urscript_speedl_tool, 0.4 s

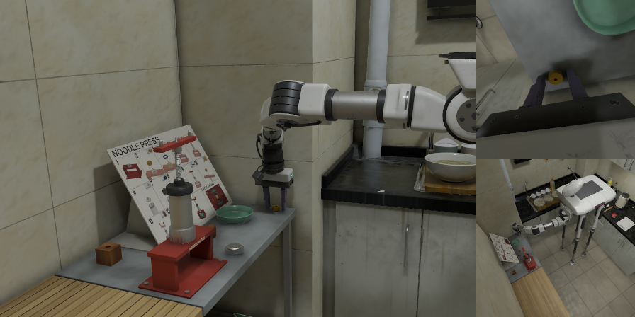R 102 480 1388, 5 99 13, -91 -1 41, 42. Base. Camera 501, -1 23 97, 100 4 0

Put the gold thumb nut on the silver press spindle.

speedl(in_tool([0.000, 0.000, 0.003, 0.00, 0.00, 0.00]), a=5)
rq_move(210)
set_base([0.000, 0.000, 0.000])
